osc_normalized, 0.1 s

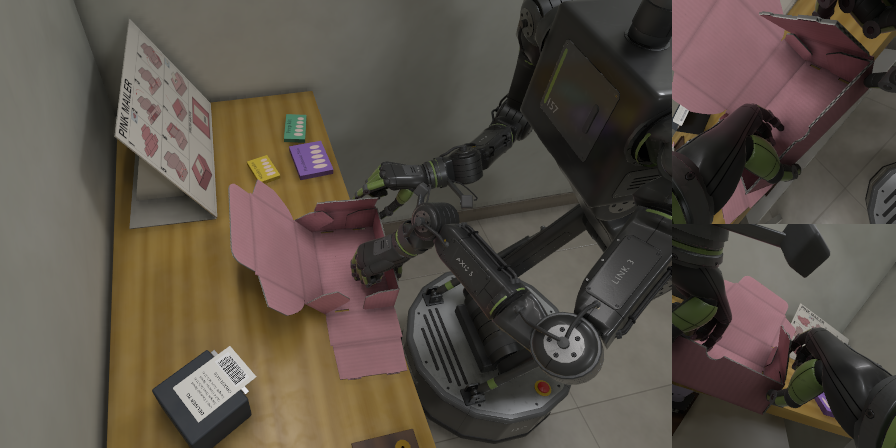R 415 -86 839, 66 2 -75, 75 -10 66, 43, tips 15 7 125, 15 86 125, 6 44 74, -10 40 66, -22 39 60. L 434 53 781, -10 4 -99, -94 31 11, 40, tips 15 -10 125, 14 -87 125, 6 -44 72, -10 -40 64, -21 -39 58. Base. Camera 687 620 1680, -17 -62 -77, -97 23 4

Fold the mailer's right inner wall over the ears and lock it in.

[0.029, 0.016, -0.016, -0.024, 0.090, 0.009, 0.13, 0.000, 0.000, 0.000, 0.000, 0.000, 0.000, 0.000, 0.000, 0.000, 0.000, 0.000, 0.000, 0.000, 0.000, 0.000, 0.000, 0.002, 0.010, 0.000, 0.000, 0.000, 0.22, 0.000, 0.000, 0.000, 0.000, 0.000, 0.000, 0.000, 0.000, 0.000, 0.000, 0.000, 0.000, 0.000, 0.000, 0.000, 0.000, 0.000, 0.000]
